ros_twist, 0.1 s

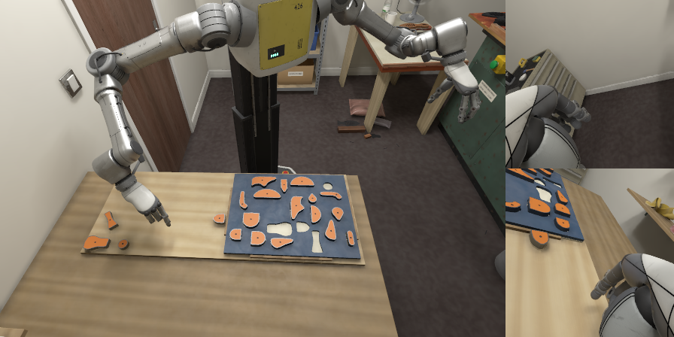R 298 -641 965, 1 3 -100, 95 30 1, 58, tips 10 0 134, 16 102 136, 6 47 80, -11 44 71. L 582 339 1162, 0 0 -100, -100 0 0, 104, tips 9 10 133, 25 -112 135, 6 -113 135, -11 -113 131. Base. Camera 892 -568 1737, -58 30 -75, 51 86 -6

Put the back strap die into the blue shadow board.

right_twist: {linear: {x: -0.151, y: -0.188, z: -0.008}, angular: {x: -0.02, y: 0.02, z: -0.34}}
right_gripper: {position: 0.058}
right_thumb: {thumb_x: 0.000, thumb_y: 0.000, thumb_z: 0.000}
right_index: {index_x: 0.000, index_y: 0.000, index_z: 0.000}
right_middle: {middle_x: 0.000, middle_y: 0.000, middle_z: 0.000}
right_ring: {ring_x: 0.000, ring_y: 0.000, ring_z: 0.000}
left_twist: {linear: {x: 0.000, y: 0.000, z: 0.000}, angular: {x: 0.00, y: 0.00, z: 0.00}}
left_gripper: {position: 0.104}
left_thumb: {thumb_x: 0.000, thumb_y: 0.000, thumb_z: 0.000}
left_index: {index_x: 0.000, index_y: 0.000, index_z: 0.000}
left_middle: {middle_x: 0.000, middle_y: 0.000, middle_z: 0.000}
left_ring: {ring_x: 0.000, ring_y: 0.000, ring_z: 0.000}
cmd_vel: {linear: {x: 0.000, y: 0.000}, angular: {z: 0.00}}
